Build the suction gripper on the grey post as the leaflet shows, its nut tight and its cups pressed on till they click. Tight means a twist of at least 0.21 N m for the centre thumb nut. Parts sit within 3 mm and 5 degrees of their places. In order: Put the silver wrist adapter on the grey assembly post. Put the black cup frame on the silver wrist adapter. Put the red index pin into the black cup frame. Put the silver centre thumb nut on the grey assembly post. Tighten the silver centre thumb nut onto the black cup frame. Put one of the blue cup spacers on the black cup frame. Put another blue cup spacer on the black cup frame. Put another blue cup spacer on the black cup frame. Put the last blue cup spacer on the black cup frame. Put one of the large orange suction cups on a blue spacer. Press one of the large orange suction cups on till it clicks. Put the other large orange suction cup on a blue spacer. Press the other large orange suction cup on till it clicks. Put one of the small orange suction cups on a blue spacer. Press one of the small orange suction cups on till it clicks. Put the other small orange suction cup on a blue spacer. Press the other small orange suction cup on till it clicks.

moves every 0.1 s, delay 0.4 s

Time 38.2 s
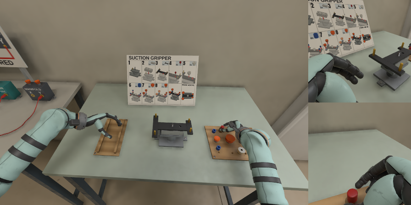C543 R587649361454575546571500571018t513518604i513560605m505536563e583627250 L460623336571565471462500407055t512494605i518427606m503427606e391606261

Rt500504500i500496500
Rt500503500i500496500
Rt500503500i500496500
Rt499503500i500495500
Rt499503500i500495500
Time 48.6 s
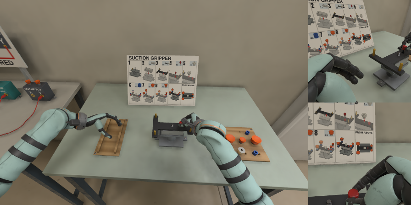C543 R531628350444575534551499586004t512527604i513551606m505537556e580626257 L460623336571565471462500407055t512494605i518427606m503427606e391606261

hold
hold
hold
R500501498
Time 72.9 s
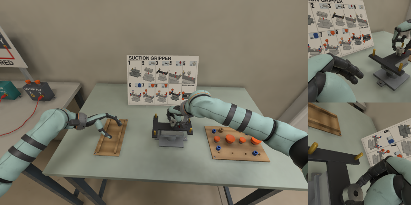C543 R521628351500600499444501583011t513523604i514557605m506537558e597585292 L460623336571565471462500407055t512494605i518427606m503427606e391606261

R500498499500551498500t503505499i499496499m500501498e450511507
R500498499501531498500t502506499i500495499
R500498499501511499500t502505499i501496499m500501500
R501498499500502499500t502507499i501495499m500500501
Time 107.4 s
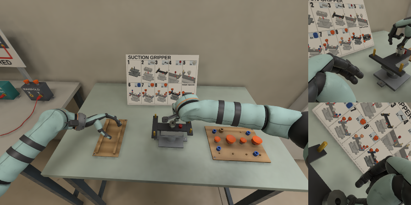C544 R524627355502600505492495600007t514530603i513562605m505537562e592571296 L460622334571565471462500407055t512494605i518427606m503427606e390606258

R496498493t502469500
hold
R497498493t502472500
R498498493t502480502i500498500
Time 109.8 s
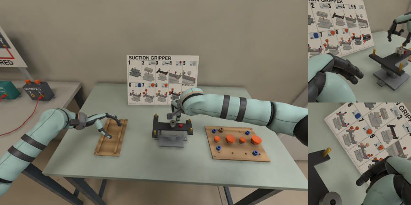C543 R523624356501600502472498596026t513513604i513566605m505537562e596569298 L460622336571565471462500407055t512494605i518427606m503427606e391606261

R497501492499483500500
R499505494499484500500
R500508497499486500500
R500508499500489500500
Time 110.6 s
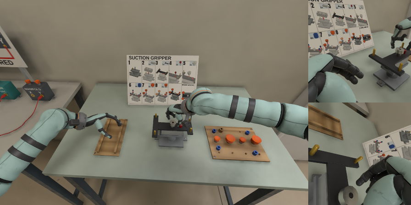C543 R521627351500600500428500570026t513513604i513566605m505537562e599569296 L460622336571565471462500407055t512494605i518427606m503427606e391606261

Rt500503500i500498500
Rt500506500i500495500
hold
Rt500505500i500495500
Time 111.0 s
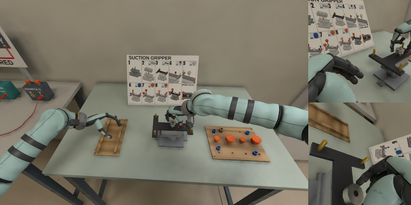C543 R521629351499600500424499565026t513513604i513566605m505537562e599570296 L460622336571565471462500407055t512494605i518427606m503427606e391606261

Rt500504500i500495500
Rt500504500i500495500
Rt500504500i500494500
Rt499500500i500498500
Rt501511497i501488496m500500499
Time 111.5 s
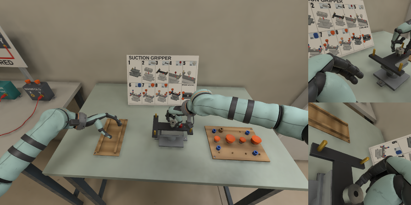C543 R521629351499600500424499565018t513518604i513561606m505537562e599570296 L460622336571565471462500407055t512494605i518427606m503427606e391606261

Rt502523492i503477491m501500497
R501498499500501500500t504533486i505469485
R501498499500509500500m500500497
R501498499500518500500i505469485m500500497
R501498499500522500500
R501498499500522500500m500500497
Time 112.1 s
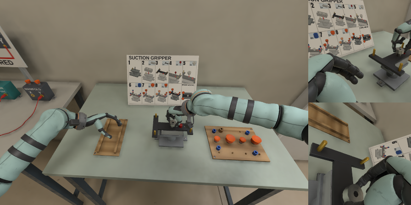C543 R521629351499600500424499565012t513521604i513556605m505537561e599570296 L460622336571565471462500407055t512494605i518427606m503427606e391606261

R501498499500515500500
Rt511531486m500500498
Rt513532486m500500498
hold
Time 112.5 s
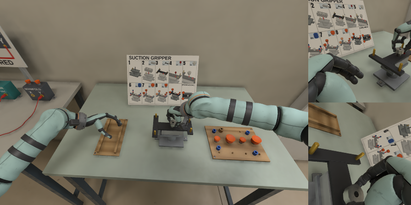C543 R521629351500600500444500583011t508523604i515556605m505537557e599572296 L460622336571565471462500407055t512494605i518427606m503427606e391606261

hold
R501498499500505500500t515532486m500501499
R501498499500509500500e495498503
R500498498500511500500
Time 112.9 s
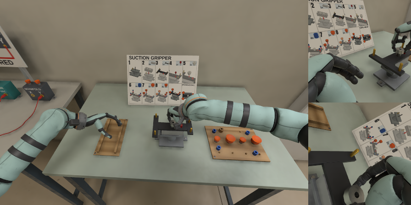C543 R521629351499600500451500587011t506523604i516555605m505537554e598572296 L460622336571565471462500407055t512494605i518427606m503427606e391606261

R500498498500512499500t516532485
R500498499500508500500
Rt519532485i502470485
hold
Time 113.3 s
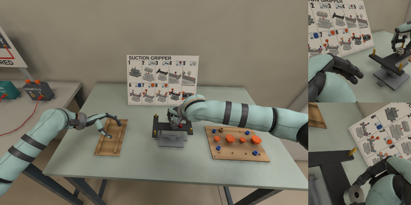C543 R521629351500600500460500592011t505523604i516555605m505538553e597572297 L460623336571565471462500407055t512494605i518427606m503427606e391606261

Rt520533485
hold
Rt522533484i503471486
hold
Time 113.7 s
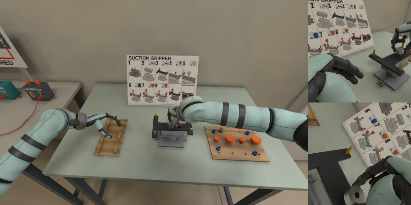C543 R521629351499600500466500594011t504523603i516555605m505538553e596572297 L460623336571565471462500407055t512494605i518427606m503427606e391606261

R500497498
Ri504472487
hold
hold
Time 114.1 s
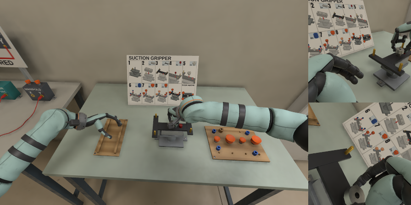C543 R521629351499600500466500594012t507522604i514555605m505538553e596572297 L460623336571565471462500407055t512494605i518427606m503427606e391606261

R500497498t513520494i502483495
Rt501502500i500498500
Rt500499500i500501500
R500497499t500498500
Rt501498500i499501500
Rt501498500i500502500
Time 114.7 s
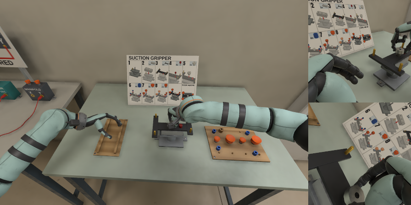C543 R520629350500600500466500594013t507522604i514556605m505538553e596572297 L460623336571565471462500407055t512494605i518427606m503427606e391606260

Rt503492500i499508500m500499503
Rt505491500i499511499m500500505
Rt504495500i499507499m500500505
Rt503499500i499501500m500500505
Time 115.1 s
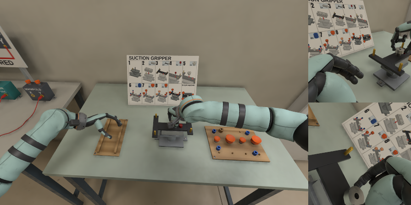C543 R520629351500600500467500594017t507518604i514559606m505538553e596572297 L460623336571565471462500407055t512494605i518427606m503427606e391606261

R500497499t502501500i500498500m500500504
R501489499m500499504
R502481498500501500500t501504500i500498500
R510479495501506502500i500497500
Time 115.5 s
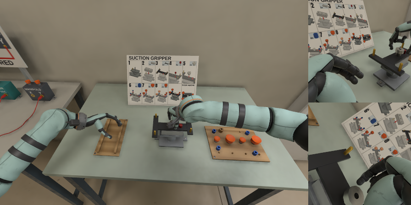C543 R520629351500600500467500594028t511512604i513567605m505537558e596572297 L460623336571565471462500407055t512494605i518427606m503427606e391606261

R519482492502511505500t502517497i502484497m500500499
R525490490503513507500t500503500i500497500m500501500
R528498489503515508500t501514497i501487497m500500499
R528502489503516508500t499495501i499505501m500500501
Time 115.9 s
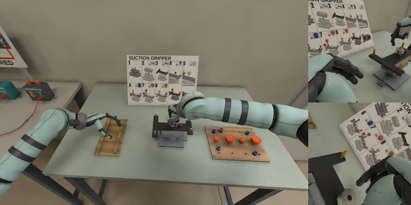C543 R521624350499600500469500595024t512514604i513565605m505536562e596570298 L460623336571565471462500407055t512494605i518427606m503427606e391606261

R528502489503516508500
R528502489503515508500
R527503489503515508500t500496501
R527504489503516508500
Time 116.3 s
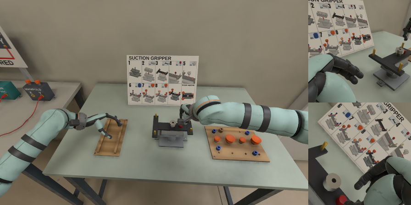C543 R533621346488599507493492599007t513525603i513554604m505536562e608570290 L460623336571565471462500407055t512494605i518427606m503427606e391606261

R527504489503516508500e516503480
R526505489503516508500
R526506489503516508500
R526507489503515508500
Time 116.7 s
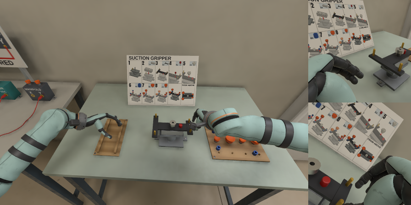C543 R543622343479597514515489598018t512518604i513560605m505536562e616573282 L460623336571565471462500407055t512494605i518427606m503427606e391606261

R525508489503515508500
R524509489503516508500
R523511490503516507500
R523513490503516507500e505507484
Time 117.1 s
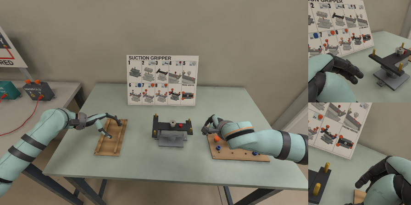C543 R556625338470592526542489590018t513518604i513560605m505536562e624575270 L460622336571565471462500407055t512494605i518427606m503427606e391606261

R522515490503516508500e504509484
R521516491503516508500e502518480
R520518491503515508500e499526475
R519520492503514507500e496531473
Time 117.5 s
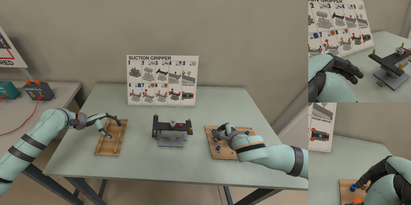C543 R565629335467588536561491578018t513518604i513561605m505536562e627578263 L460622336571565471462500407055t512494605i518427606m503427606e391606261

R516523494502513506500e492533475
R509522498502508503500e489530482
R502518501501503501500e489524490
R499511500e493515495
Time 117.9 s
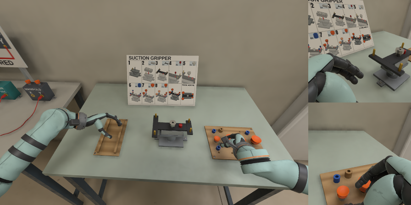C543 R576638332466581548580498560018t513518605i513561605m505536562e628588251 L460622336571565471462500407055t512494605i518427606m503427606e391606261

Re497505499
hold
hold
hold
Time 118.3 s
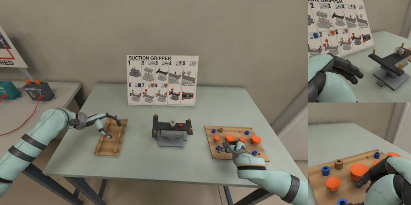C543 R578646332467579551584501553018t513518605i513561605m505536562e624597246 L460622336571565471462500407055t512494605i518427606m503427606e391606261

hold
R499498500
R499499500
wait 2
R500498499
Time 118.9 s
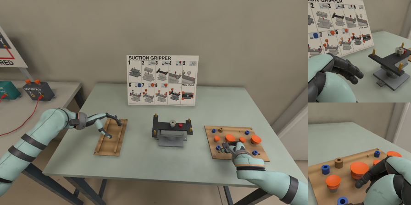C543 R578647332467579551585500553018t513518605i513561605m505536562e624598246 L460622336571565471462500407055t512494605i518427606m503427606e391606261

hold
R499501501
R498507503e492513497
R497511504e487520494
R496513504e485520494
R496512503e486517496
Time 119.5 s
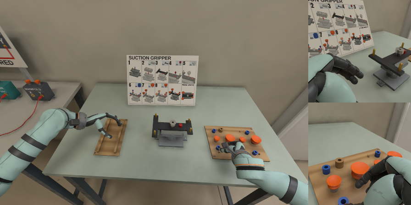C543 R578647332467579551584500554018t513518605i513561605m505536562e624598246 L460622336571565471462500407055t512494605i518427606m503427606e391606261

R497510502e489513497
R499506501e493509499
R500501501e497504500
Re499501500
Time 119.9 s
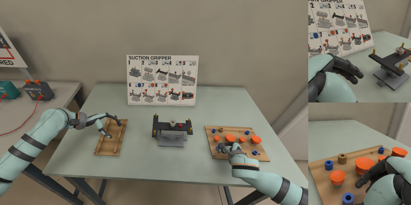C543 R576652334467579551584500554018t513518605i513561605m505536562e618607243 L460622336571565471462500407055t512494605i518427606m503427606e391606261

hold
R500499498t500506500i500496500
hold
Rt500506500
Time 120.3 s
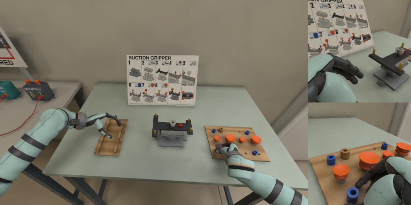C543 R576655335467579551584500554018t513518605i513561605m505536562e616609243 L460622336571565471462500407055t512494605i518427606m503427606e391606261

Rt500505500i500496500
Rt500504500
Rt500504500i500496500
Rt500504500i500496500
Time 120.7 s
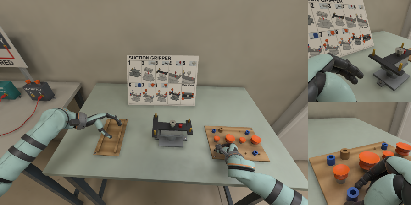C543 R576655335467579551584500554012t513522605i513558605m505536562e616609243 L460622336571565471462500407055t512494605i518427606m503427606e391606261

Rt500505500i500496500
Rt500502499i500499499
Rt500502499i500499499m500500498
hold
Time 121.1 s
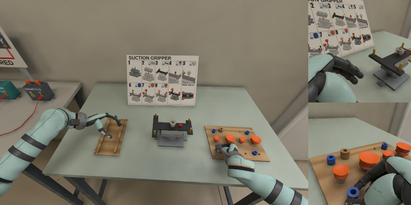C543 R576655335467579551584500554006t513526605i513554605m505536562e616609243 L460622336571565471462500407055t512494605i518427606m503427606e391606261

Rt500503499i500497500m500500498
Rm500500498
hold
hold
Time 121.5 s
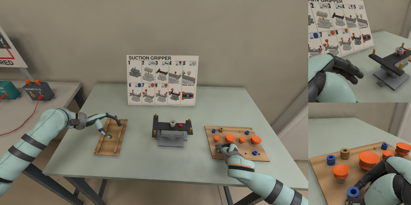C543 R576655335467579551584500554005t513527604i513554605m505537561e616609243 L460622336571565471462500407055t512494605i518427606m503427606e391606261

R500490499
R498481500
R491473503500497500500e503494509
R483467507501494500500e503492515
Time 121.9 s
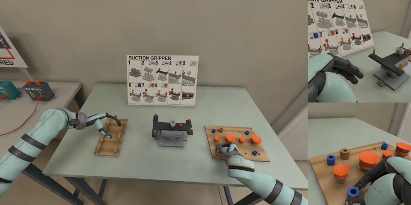C543 R576655335467579551584500554005t513528604i513554605m506537559e616609243 L460622336571565471462500407055t512494605i518427606m503427606e391606261

R475463511500492500500e499494521
R469461513500490500500e495495526
R465463514500489500500e492495530
R462467515500489500500e488496533
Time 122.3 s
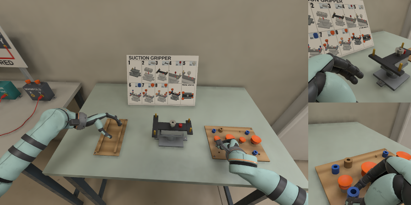C543 R572644337465579550582500557005t513527604i513554606m506537559e617606246 L460622336571565471462500407055t512494605i518427606m503427606e391606261

R459472517500488500500e484497535
R457477518500488500500e480498535
R455482518500489501500e476498534
R453487519500489501500e474497533
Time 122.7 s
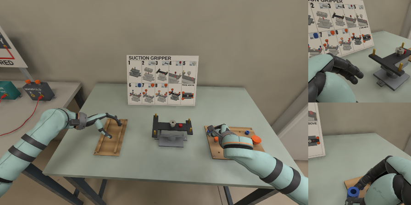C543 R556629343458580544572500569005t513527604i513554606m506537559e613605259 L460622336571565471462500407055t512494605i518427606m503427606e391606261

R453490519500489500500e472495531
R453492519501489500500e471494529
R452493519501489501500e470493528
R453494519500489501500e469492527
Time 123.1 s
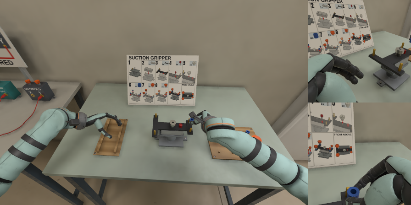C543 R539622350452580537561500579005t513528604i513554606m506537559e606604270 L460622336571565471462500407055t512494605i518427606m503427606e391606261

R456497518500489500500e469491523
R461502516500491500500e471492518
R477509509501495501500e482497508
R492514502501498501500
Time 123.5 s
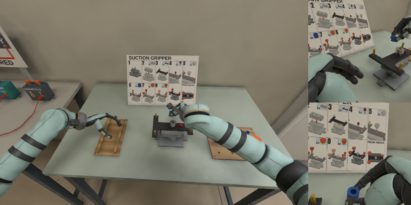C543 R514619359446580527545500589005t513528604i513554606m506537559e589600286 L460622336571565471462500407055t512494605i518427606m503427606e391606261

R500510500
hold
hold
hold
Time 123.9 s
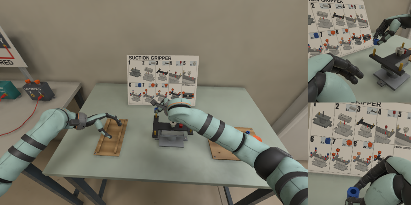C543 R503622363444580522536500593005t513528604i513554606m506537559e581599291 L460623336571565471462500407055t512494605i518427606m503427606e391606261

R501499498501500500500
R501500498502500500500
R502500498503500500500
R502500498503500500500
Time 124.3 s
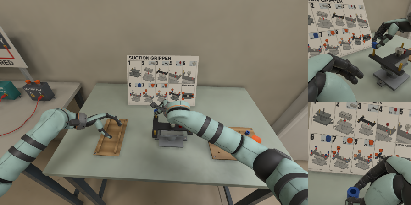C543 R503624364443579522536500593005t513528604i513554606m506537559e580600290 L460623336571565471462500407055t512494605i518427606m503427606e391606261

R502501498
R501501499
R501502499
R501504499
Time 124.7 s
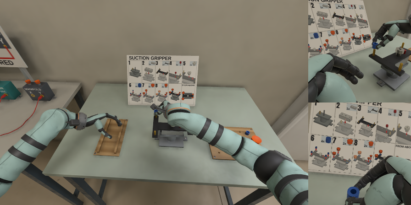C543 R503625364444579525536497593005t513528604i513554606m506537559e581601289 L460623336571565471462500407055t512494605i518427606m503427606e391606261

R501507499
R501510499
R500511498
R501510498
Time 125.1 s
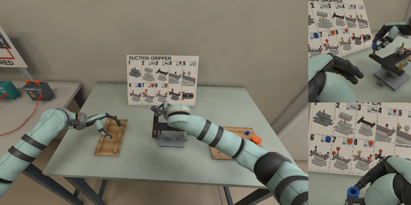C543 R503626364444579525536496593005t513528604i513554606m506537559e581601289 L460623336571565471462500407055t512494605i518427606m503427606e391606261

R501505499
hold
hold
hold
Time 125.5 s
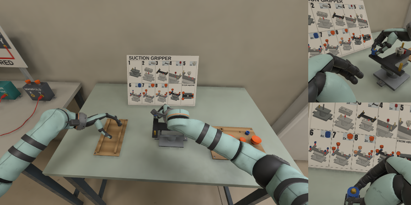C543 R503632363444579525536496593005t513528604i513554606m506537559e580604287 L460623336571565471462500407055t512494605i518427606m503427606e391606261

hold
hold
R502499499
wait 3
R501498499t500501500i501498500
Rt499500500i500499500
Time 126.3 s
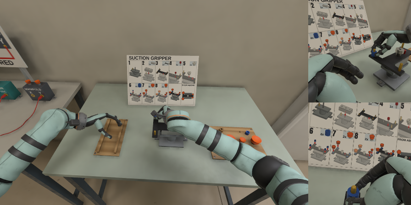C543 R503632364444579525536496593005t513528604i513554606m506537559e581604287 L460623336571565471462500407055t512494605i518427606m503427606e391606261

R501498499t500499500i500501500
Rt500498500i499502500
Rt500498500i500503500
Rt500497500i500504500
Rt500494500i500505500m500500501
Ri500503500m500500502
hold
Rt500498500m500500502
R501496499
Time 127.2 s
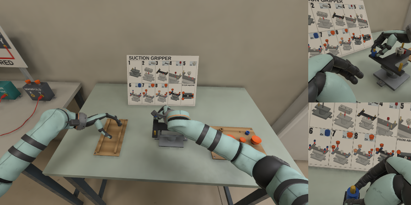C543 R503632364444579525536496593010t513524605i513557606m506537559e581604287 L460623336571565471462500407055t512494605i518427606m503427606e391606261

R502488498
R505480497t500498500i500501500e506493504
R515475494500501500500e515492502
R527474490500503501500e524494495
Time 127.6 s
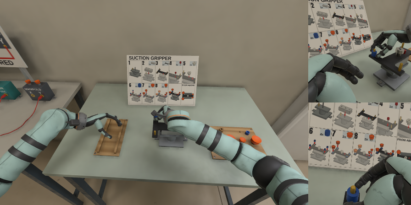C543 R503632364444579525536496593015t513520605i513560606m506536561e581604287 L460623336571565471462500407055t512494605i518427606m503427606e391606261

R540484485500505501500e532498486
R549495482499505500500
R552500481499506500500
R553501481500506500500
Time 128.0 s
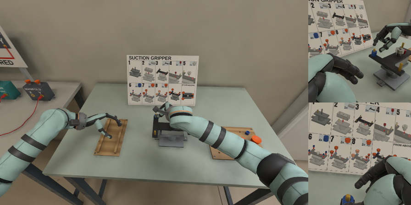C543 R508623362444579526537496593017t512518605i513560606m506536562e587601287 L460622336571564471462500407055t512494605i518427606m503427606e391606261

R553502481500506500500e538494469
R552502481499506501500e537489469
R552501481499506501500e535487467
R552501481499506500500e532485465
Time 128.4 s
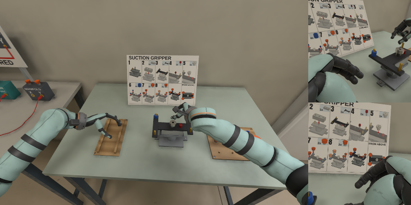C543 R528621355446578530545497589018t512518605i513561606m506536562e603601276 L460622336571565471462500407055t512494605i518427606m503427606e391606261

R552502481499506500500e530482465
R552502481500506500500e528479464
R551503481500506500500
R551505482500506500500
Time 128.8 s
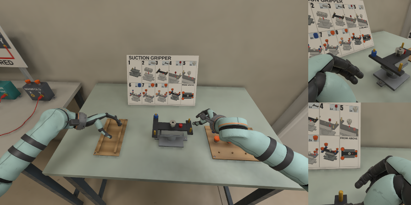C543 R549622349448578534552498585018t512518605i513561606m506536562e616597265 L460622336571565471462500407055t512494605i518427606m503427606e391606261

R550508482499506500500
R549510482499506500500
R549513482500507500500e510479472
R548516482500507500500
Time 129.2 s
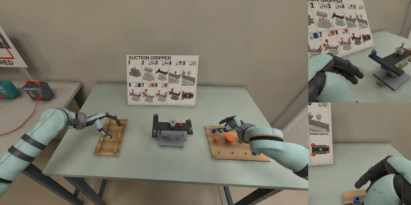C543 R574624340451578539560498580018t512518605i513561606m506536562e630586245 L460622336571565471462500407055t512494605i518427606m503427606e390606261

R547518483500506500500
R546521483500506500500
R541524485499506500500
R534525488499505500500
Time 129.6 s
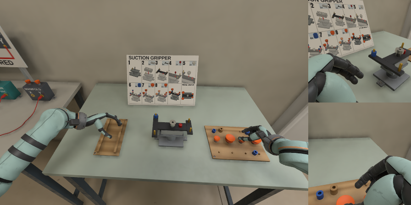C543 R594628334454578542567499574018t512518605i513561606m506536562e634578235 L460622336571565471462500407055t512494605i518427606m503427606e390606261

R518523494
R504520499
R498511501
hold
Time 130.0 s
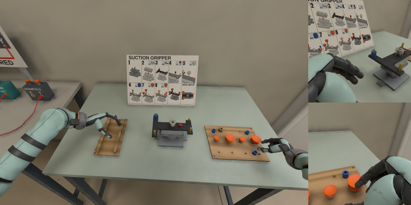C543 R614638327457578546573500568018t512518605i513561606m506536562e635576226 L460622336571565471462500407055t512494605i518427606m503427606e390606261

R499498499
hold
hold
hold
